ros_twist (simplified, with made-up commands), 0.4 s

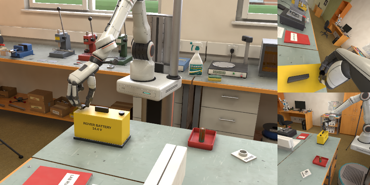R 643 32 159, 1 1 -100, 91 -42 0, 15, tips 20 48 176, 33 83 177, 9 84 177, -14 61 79, -31 60 72. Base. Camera 1651 927 686, -81 -48 -33, -52 85 2

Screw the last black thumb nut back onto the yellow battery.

twist: {linear: {x: -0.006, y: 0.003, z: -0.002}, angular: {x: 0.00, y: 0.00, z: -0.22}}
gripper: {position: 0.000}
thumb: {thumb_x: 0.003, thumb_y: -0.009, thumb_z: 0.003}
index: {index_x: 0.002, index_y: 0.003, index_z: 0.001}
middle: {middle_x: 0.000, middle_y: 0.003, middle_z: 0.001}
ring: {ring_x: 0.000, ring_y: 0.000, ring_z: 0.000}
little: {little_x: 0.000, little_y: 0.000, little_z: 0.000}
cmd_vel: {linear: {x: 0.000, y: 0.000}, angular: {z: 0.000}}
